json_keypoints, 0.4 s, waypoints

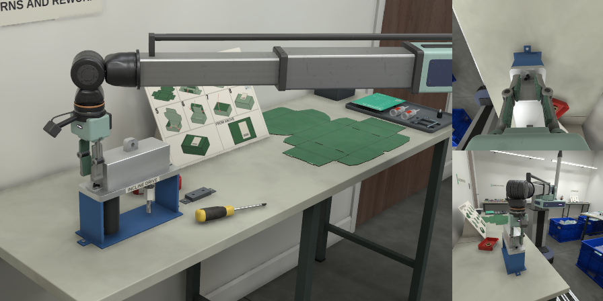R 833 -629 950, -1 0 -100, 0 -100 0, 26. Camera 1678 520 1581, -69 -62 -38, -68 73 5
{"arm": {"points": [833.6, -628.7, 1069.9, 832.9, -605.6, 949.9, 832.9, -652.1, 949.9]}}

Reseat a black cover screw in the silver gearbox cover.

{"arm": {"points": [832.7, -629.0, 1047.8, 832.0, -607.4, 927.8, 832.0, -650.8, 927.9]}}
